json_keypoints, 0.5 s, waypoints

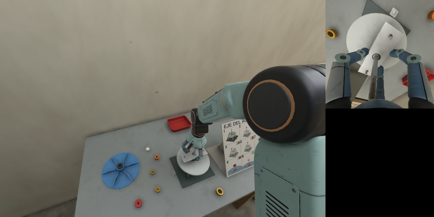R 429 -7 127, 1 -1 -100, 97 23 0, 53, tips 0 -37 148, 27 19 147, -28 18 147. Base. Camera 58 199 721, 79 -9 -61, -12 -99 0
{"arm": {"points": [428.4, -6.2, 247.4, 393.5, -15.8, 127.3, 464.5, 1.3, 127.5], "thumb": [0.0, -36.7, 147.6], "index": [27.0, 18.7, 147.0], "middle": [-28.4, 18.4, 147.4]}, "base": [0.0, 0.0, 0.000]}

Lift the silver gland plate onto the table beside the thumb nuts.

{"arm": {"points": [429.4, -6.3, 254.6, 401.6, -14.0, 134.5, 458.6, -0.3, 134.7], "thumb": [0.0, -11.3, 139.6], "index": [32.0, 4.0, 144.7], "middle": [-26.1, 5.2, 143.5]}, "base": [-0.7, -0.2, 0.000]}
